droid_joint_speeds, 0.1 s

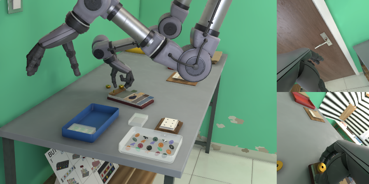R joints 15 5 56 -6 -106 163, 348 -375 50, 1 -1 -100, -97 -25 -1, 35, tips 15 22 124, 23 72 125, 5 72 125, -11 40 66, -27 38 59. L joints 11 5 116 4 -89 2, 506 290 318, 0 0 -100, -100 0 0, 96, tips 15 12 123, 26 -105 124, 5 -106 125, -16 -106 122, -40 -102 103. Torso joints 742. Base. Camera 297 1235 626, -2 -94 -35, -100 -1 6

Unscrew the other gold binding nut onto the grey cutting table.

[0.01, 0.01, -0.01, 0.00, 0.00, 0.00, 0.63, 0.000, 0.000, 0.000, 0.000, 0.000, 0.000, 0.000, 0.000, 0.000, 0.000, 0.000, 0.000, 0.000, 0.000, 0.000, 0.00, -0.02, -0.01, -0.01, 0.00, -0.01, 0.00, 0.000, 0.000, 0.000, 0.000, 0.000, 0.000, 0.000, 0.000, 0.000, 0.000, 0.000, 0.000, 0.000, 0.000, 0.000, 0.000, 0.000, 0.000, 0.00]
